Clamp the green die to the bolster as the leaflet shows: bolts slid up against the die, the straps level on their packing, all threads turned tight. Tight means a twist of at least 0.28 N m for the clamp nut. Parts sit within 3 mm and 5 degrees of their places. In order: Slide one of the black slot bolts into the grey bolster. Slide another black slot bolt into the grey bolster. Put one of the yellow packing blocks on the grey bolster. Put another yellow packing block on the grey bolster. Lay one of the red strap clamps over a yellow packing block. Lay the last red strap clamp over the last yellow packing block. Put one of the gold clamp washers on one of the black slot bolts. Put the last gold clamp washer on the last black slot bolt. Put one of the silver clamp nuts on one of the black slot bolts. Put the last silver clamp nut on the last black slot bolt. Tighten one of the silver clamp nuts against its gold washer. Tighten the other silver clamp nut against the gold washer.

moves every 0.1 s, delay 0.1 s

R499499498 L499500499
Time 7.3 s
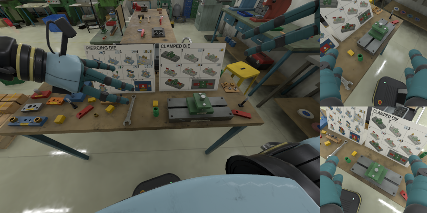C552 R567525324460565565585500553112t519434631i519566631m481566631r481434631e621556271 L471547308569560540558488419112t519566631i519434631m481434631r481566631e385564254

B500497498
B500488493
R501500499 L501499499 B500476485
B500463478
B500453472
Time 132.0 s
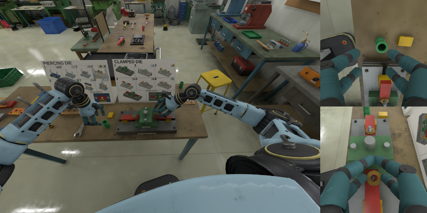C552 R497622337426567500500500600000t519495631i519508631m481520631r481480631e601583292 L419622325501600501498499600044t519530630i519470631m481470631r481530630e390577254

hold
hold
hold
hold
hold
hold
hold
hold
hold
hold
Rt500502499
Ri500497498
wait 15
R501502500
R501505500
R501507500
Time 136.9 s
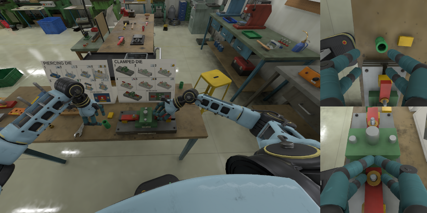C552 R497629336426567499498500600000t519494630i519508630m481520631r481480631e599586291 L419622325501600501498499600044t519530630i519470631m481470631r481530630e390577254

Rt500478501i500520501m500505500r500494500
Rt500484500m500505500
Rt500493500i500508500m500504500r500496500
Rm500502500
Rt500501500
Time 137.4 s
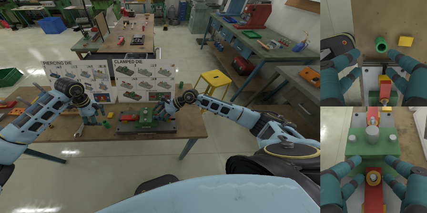C552 R497629336426567499498500600038t519472631i519527631m481526631r481474631e599586291 L419622325501600501498499600044t519530630i519470631m481470631r481530630e390577254

Rr500501500
Ri500499500r500501500
hold
Rt500501500
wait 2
R501489500
R505480502500501499500t500504500i500496500m500496500r500503500
R518476510500504493500t500504499i500495499m500495499r500505499
R533480520499508487500t500503500i500497500m500497500r500503500
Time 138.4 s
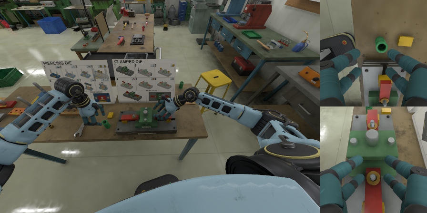C552 R498625336426568499499500600033t519476631i519525631m481525631r481475631e600585291 L419622325501600501498499600044t519530630i519470631m481470631r481530630e390577254

R548493529499511481500t500504499i500495499m500495499r500505499
R558504536498513477500t499500500i500499500m500500501r500500501
R563513539497514475500t500499500r500499500
R564515540496514474500
R564517540495514474500m500501500r500499500
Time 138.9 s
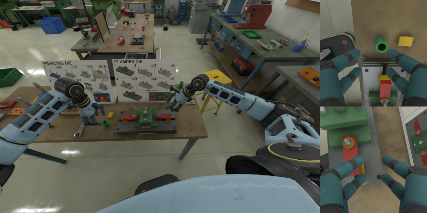C552 R520625350449586507516501599027t519478631i519521631m481522631r481478631e603577293 L419622325501600501498499600044t519530630i519470631m481470631r481530630e390577254

R564517540494514474500
R564517540493515474500i500501500
R564517540493515475500
R562517539492514475500
R559516537492513477500
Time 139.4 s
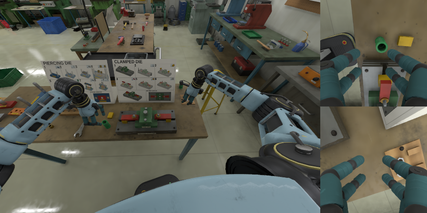C552 R548633367484599504536502593029t519477631i519522631m481523631r481477631e599575299 L419622325501600501498499600044t519530630i519470631m481470631r481530630e390577253

R548513529493511481500
R535509521495508485500
R520505511
R509501504499502495500
R502500500
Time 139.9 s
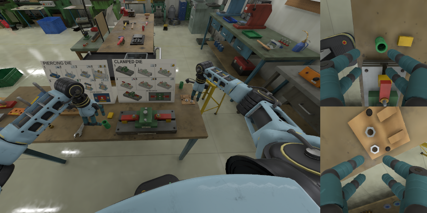C553 R565637377506600495548501588029t519477631i519522631m481523631r481477631e587574307 L419622325501600501498499600044t519530630i519470631m481470631r481530630e390577253

hold
hold
hold
R493497493501498500500t500492500i500509500m500508500r500492500
R483494486501496501500
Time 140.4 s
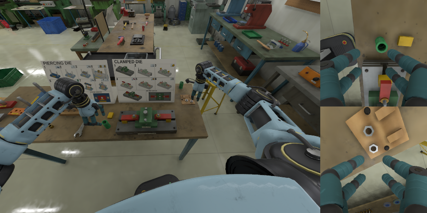C552 R565638378507600495548501587029t519477631i519523631m481523631r481477631e587574308 L419622325501600501498499600044t519530630i519470631m481470631r481530630e390577253

R468490475501492501500r500493500
R456486466501489502500
R446484459501486503500
R442483456501485503500
R440483454500484504500
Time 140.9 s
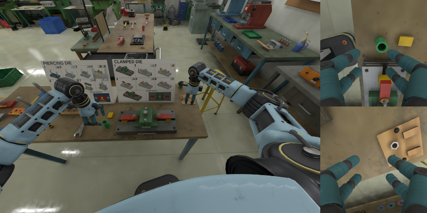C552 R550633366505600499536499593045t519469631i519531631m481531631r481470631e591574305 L419622325501600501498499600044t519530630i519470631m481470631r481530630e390577253

R439483454500484504500
R439482454499484504500
R439482454500484504500
R441482455499484503500
R444484457500485503500e472509510
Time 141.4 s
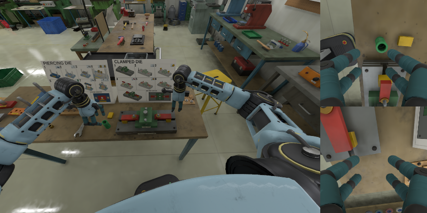C552 R524626348501600501513499599046t519469631i519531631m481531631r481469631e589576306 L419622325501600501498499600044t519530630i519470631m481470631r481530630e390577254

R454487465499488503500
R466490474499492503500
R481494485499495502500
hold
R499499498500499500500
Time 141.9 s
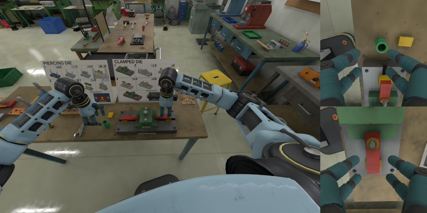C552 R508621336498600500499500600046t519469631i519531631m481531631r481469631e580579309 L419622325501600501498499600044t519530630i519470631m481470631r481530630e390577254

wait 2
R500499499
R500504499
R500512498
R501521498
R501525499
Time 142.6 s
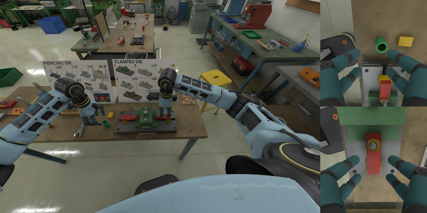C552 R508623336498600500499500600046t519469631i519531631m481531631r481469631e580579309 L419622325501600501498499600044t519530630i519470631m481470631r481530630e390577253

R501526499
R500523499
R500517499500500501500
hold
R501504499
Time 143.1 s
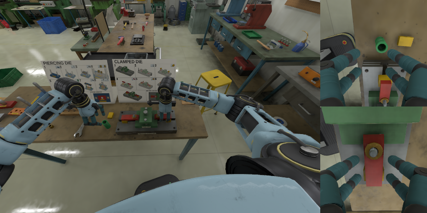C552 R507633336498600500499500600046t519469631i519531631m481531631r481469631e580582307 L419622325501600501498499600044t519530630i519470631m481470631r481530630e390577253

hold
Rt500512500i500489500m500488500r500512500
hold
Rt500511500i500489500m500488500r500512500
Rt499500500i500496500m500499500r500505500
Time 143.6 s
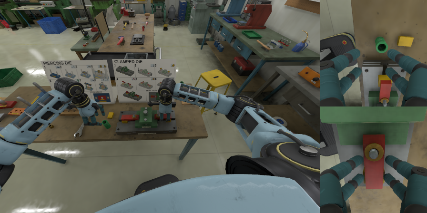C552 R508634336497600500499500600031t519478631i519525631m481524631r481477631e580582307 L419622325501600501498499600044t519530630i519470631m481470631r481530630e390577253

Rt500505498i500493498m500491497r500508497
Rt500511496i500484495m500482493r500516494
Rt500516494i500477491m500475489r500523490
Rm500476490
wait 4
R501499499
hold
hold
R501498499
R501498499500499500500
hold
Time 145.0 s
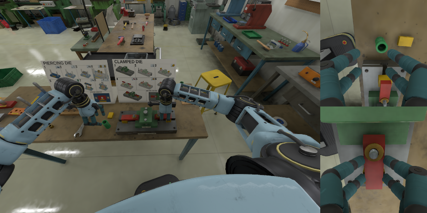C552 R508634336497600500499500600026t519480630i519522631m481522631r481479631e580582307 L419622325501600501498499600044t519530630i519470631m481470631r481530630e390577253

R500498499
R500498498500500499500
R500499498
R500500499
R500500499500500499500
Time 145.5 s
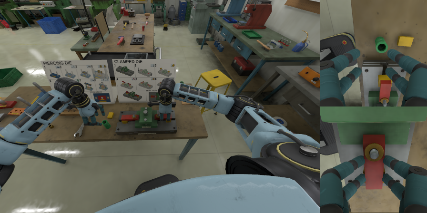C552 R508634336498600500498500600026t519480630i519522631m481522631r481479631e580582307 L419622325501600501498499600044t519530630i519470631m481470631r481530630e390577253

R500500499
R500499499501500499500
hold
R500499499500500499500
hold
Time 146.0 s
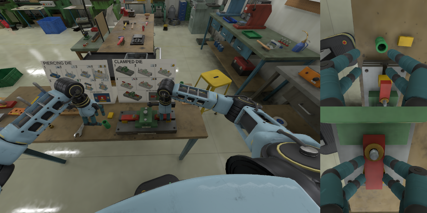C552 R508634336499600501498499600026t519480630i519522631m481522631r481479631e579582307 L419622325501600501498499600044t519530630i519470631m481470631r481530630e390577253

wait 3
R500499498
R499499498
Rt500511497i500483494m500482494r500517494
Rt500504499i500494498m500494498r500506498
Rt500499500i500501500m500501500r500499500
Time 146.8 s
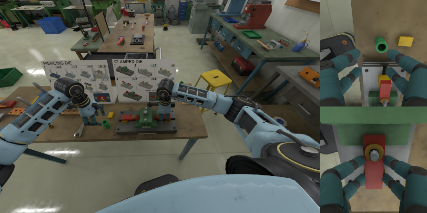C552 R507634336500600500498500600026t519480631i519522631m481522631r481479631e579582307 L419622325501600501498499600044t519530630i519470631m481470631r481530630e390577253

Rt500497500i500503500m500503500r500497500
Rt500495500i500505500m500505500r500495500
Rt500492500i500508500m500507500r500491500
Ri500505500r500493500
Rt500496500m500503500r500496500
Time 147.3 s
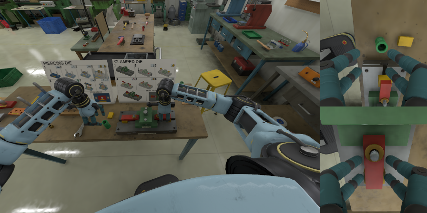C552 R507634336500600500498500600040t519472631i519529631m481528631r481472631e578582308 L419622325501600501498499600044t519530630i519470631m481470631r481530630e390577253

hold
hold
R501491499
R503482501t500505500i500495500m500495500r500505500
R512473507500503500500
R523473516500506499500m500495500r500505500
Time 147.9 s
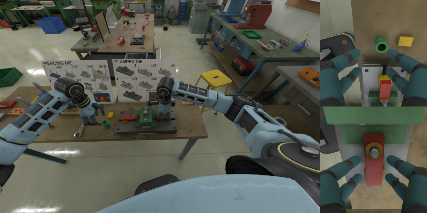C552 R508631336500600500498500600040t519472631i519528631m481528631r481472631e579582308 L419622325501600501498499600044t519530630i519470631m481470631r481530630e390577253

R538484527500510498500t500504500i500495500m500496500r500504500
R549499535500513498500i500494499m500493499r500506499
R557509540500515498500i500498500m500498500r500502500
R559513542500515498500t500505499i500492498m500491498r500509498
R560514542500515497500t500501500i500501500m500501500r500499500
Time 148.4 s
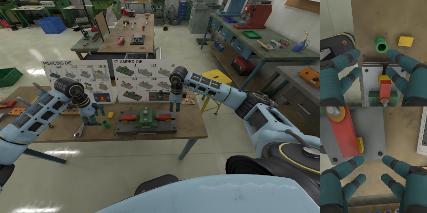C552 R525627349502600499514500599028t519477631i519522631m481522631r481478631e587577307 L419622325501600501498499600044t519530630i519470631m481470631r481530630e390577253

R559515542500515497500t500499500
R559514541500516497500t500498501i500503501
R558514541500516497500
R557513540500515497500
R553513538500513497500
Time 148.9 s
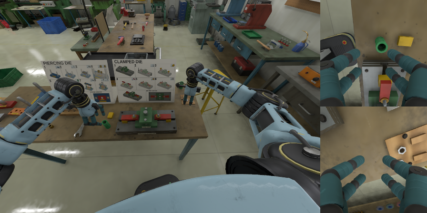C552 R551634367505600497537501593029t519477631i519522631m481522631r481478631e591574305 L419622325501600501498499600044t519530630i519470631m481470631r481530630e390577253

R543510530501511498500
R531507521501508498500
R517503511
hold
hold
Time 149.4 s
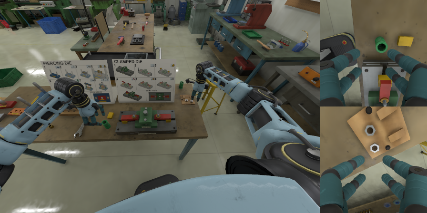C552 R566638377507600495548501587029t519478631i519522631m481522631r481477631e587573307 L419622325501600501498499600044t519530630i519470631m481470631r481530630e390577253

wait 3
R499500499
hold
hold
R499499499
hold
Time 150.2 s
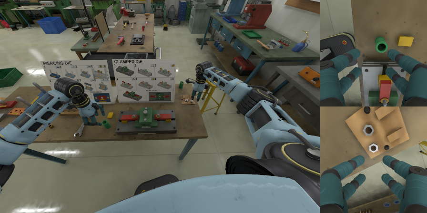C552 R566638377507600496548500588029t519478631i519522631m481522631r481477631e587573308 L419622325501600501498499600044t519530630i519470631m481470631r481530630e390577253

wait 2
R499508499
R499517499
R499524499
R499525499
R499523499
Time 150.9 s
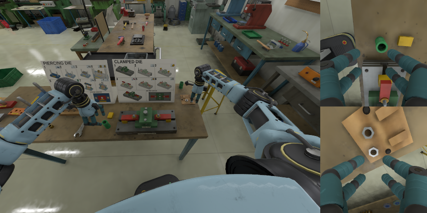C552 R565643378507600496548500587029t519478631i519522631m481522631r481477631e585575308 L419622325501600501498499600044t519530630i519470631m481470631r481530630e390577253

R499520499
R500513498
hold
hold
Rt500505500i500495500m500495500r500504500
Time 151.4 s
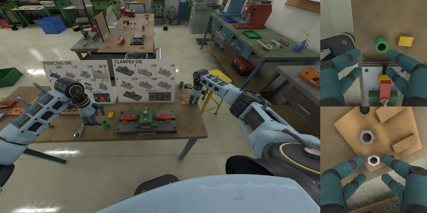C552 R565650378507600496548500588028t519478631i519522631m481522631r481477631e583577308 L419622325501600501498499600044t519530630i519470631m481470631r481530630e390577253

Rt500505500
Rt500505500r500504500
Rt500505500i500495500m500495500r500504500
Rt500505500m500496500r500504500
Rt500506499i500495500m500496500r500504500
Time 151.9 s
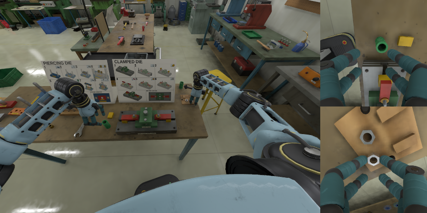C552 R565650378507600496548500588017t519483631i519517631m481516631r481482631e583577308 L419622325501600501498499600044t519530630i519470631m481470631r481530630e390577254

Rt500501499i500501500m500495500r500504500
Rr500504500
Ri500501500m500496501r500504501
Rm500495500r500504500
Rt500499500m500495500r500504500
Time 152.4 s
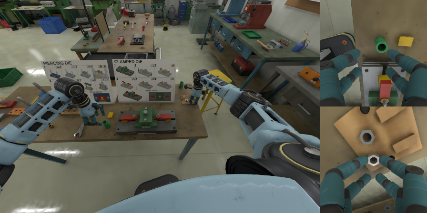C552 R565650378507600496548500588017t519484631i519517631m481511631r481488631e583577308 L419622325501600501498499600044t519530630i519470631m481470631r481530630e390577254

Rm500494500r500505500
Rr500505500
Rr500505500
Rt500502499i500497499m500496498r500503498
Rt500505498i500492497m500491495r500507496
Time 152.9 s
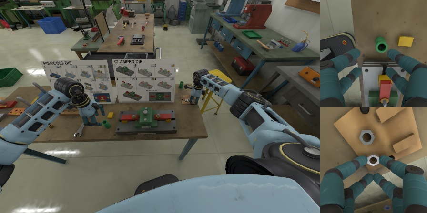C552 R565650378507600496548500588017t519483631i519516631m481506632r481492632e583577308 L419622325501600501498499600044t519530630i519470631m481470631r481530630e390577253

Rt500507497i500489496m500488493r500511494
Rt500507498m500489494
Rr500510495
Rt500506499
hold
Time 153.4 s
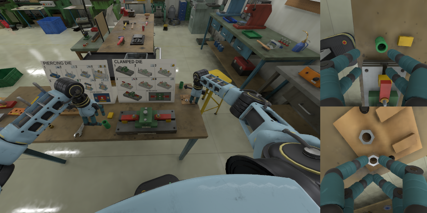C552 R565650378507600496548500588014t519485630i519515630m481504631r481493631e583577308 L419622325501600501498499600044t519530630i519470631m481470631r481530630e390577253

hold
R499490498
R497480497500501500500
R488465494500505500500e507494499
R478455489500510500500
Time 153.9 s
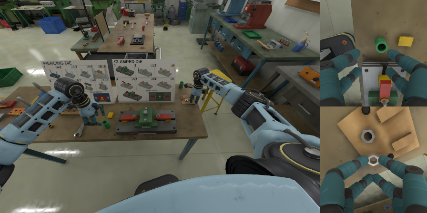C552 R564646377507600496549500587014t519485631i519515630m481504631r481493630e584577308 L419622325501600501498499600044t519530630i519470631m481470631r481530630e390577253

R467449484500515500500
R460448480500518500500
R455449478499519500500
R453451477499520500500
R450454476499521500500
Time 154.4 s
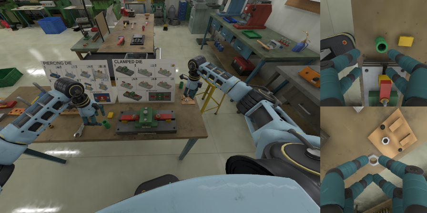C552 R550626371506600495567499574014t519485631i519515630m481504631r481493630e587573308 L419622325501600501498499600044t519530630i519470631m481470631r481530630e390577253

R448457475499523500500
R444463473499525500500e479487513
R441468472499526501500e478480515
R439474470499526501500e478475515
R438479470499527501500e473476515
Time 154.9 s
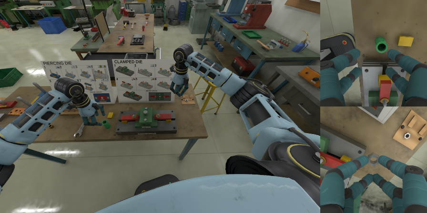C552 R527610361504600494588499547014t519485631i519515630m481504631r481493630e581569312 L419622325501600501498499600044t519530630i519470631m481470631r481530630e390577253

R437483469499528500500e469480513
R436487469499528500500e463488511 L500499499
R436492469499528500500e459493509
R436498469499528501500e457500506
R436507469500528501500
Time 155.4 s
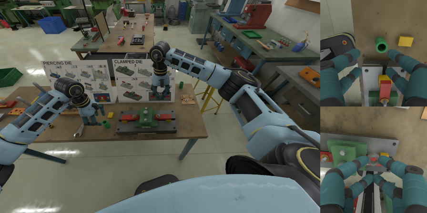C552 R500604349502600492600499508014t519484631i519515630m481504631r481493630e568561318 L419622325501600501498499600044t519530630i519470631m481470631r481530630e390577253

R438514470500527501500
R441523471500526501500
R443529472500525501500
R446534473500524501500
R450535475500523501500
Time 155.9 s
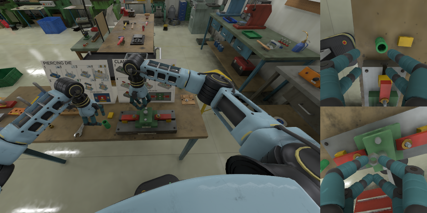C552 R474612337498600492595499470014t519484631i519515630m481504631r481493630e549565318 L419622325501600501498499600044t519530630i519470631m481470631r481530630e390577253

R463532481501517501500
R477527488501511501500
R490517494
hold
hold
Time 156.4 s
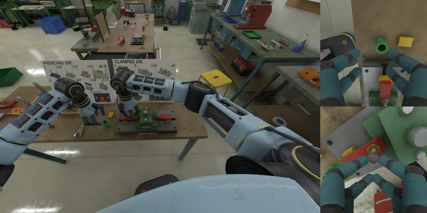C552 R461623331497600492587499452014t519484631i519515630m481504631r481493630e537570314 L419622325501600501498499600044t519530630i519470631m481470631r481530630e390577253

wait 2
R501500499
hold
R503500499
R503500500
hold
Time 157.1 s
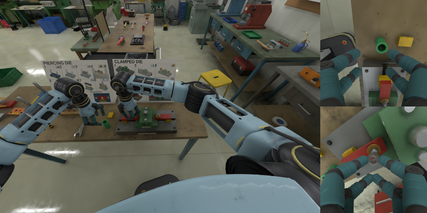C552 R461624331496600493588500452014t519484631i519515630m481504631r481493630e537570314 L419622325501600501498499600044t519530630i519470631m481470631r481530630e390577253

hold
hold
R502502500
R502505500
R503508500
R502508500
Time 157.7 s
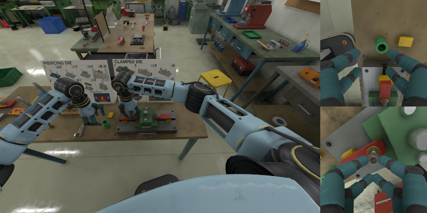C552 R461625331496600493588500452014t519484631i519515630m481504631r481493630e537571314 L419622325501600501498499600044t519530630i519470631m481470631r481530630e390577253

R501507500
R501506499
R501504499
hold
hold
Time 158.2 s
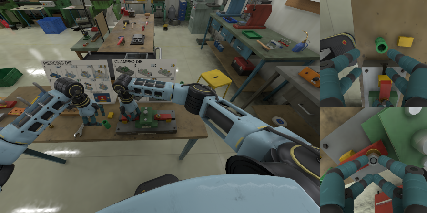C552 R461628331496600493588500452014t519485631i519515630m481504631r481493630e537572313 L419622325501600501498499600044t519530630i519470631m481470631r481530630e390577253

Rt500505498i500493498m500492496r500508497
Rt500502499i500498499m500497499r500503499
Rt500499500i500501500m500501500r500499500
Rt500496500i500503500m500503500r500497500
Rt500495500i500505500m500505500r500495500
Rt500492500i500508500m500515500r500488500
Rt500497500i500505500
Ri500501500
